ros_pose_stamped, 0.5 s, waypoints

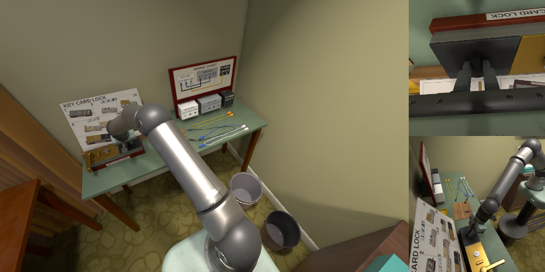R 737 224 856, 42 0 -91, 0 100 0, 18. Camera 4 112 1532, 62 -32 -72, -47 -88 0
pose: {position: {x: 0.7368, y: 0.2242, z: 0.8556}, orientation: {x: 0.002, y: 0.976, z: -0.001, w: 0.217}}
gripper: {position: 0.0183}

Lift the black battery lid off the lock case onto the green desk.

pose: {position: {x: 0.7370, y: 0.2240, z: 0.8721}, orientation: {x: 0.002, y: 0.976, z: -0.001, w: 0.217}}
gripper: {position: 0.0000}
